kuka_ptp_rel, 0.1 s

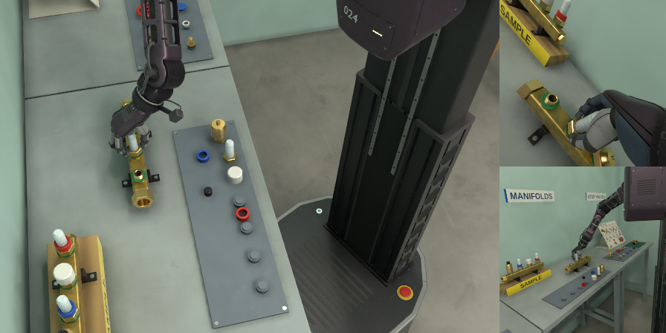R joints 67 57 -120 98 11 -45 109, 456 -294 82, -1 0 -100, 96 -27 -1, 24, tips 13 20 105, 21 56 105, 6 57 106, -8 34 48, -18 34 43. Torso joints 850. Base. Camera 786 499 1123, -38 -46 -80, -77 63 0

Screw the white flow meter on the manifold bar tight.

PTP_REL {A1 -1.21, A2 -2.74, A3 2.62, A4 -1.53, A5 5.57, A6 -7.70, A7 6.57}
GRIP(9.4)
SET_ring({ring_x -0.5, ring_y 0.9, ring_z -1.2})
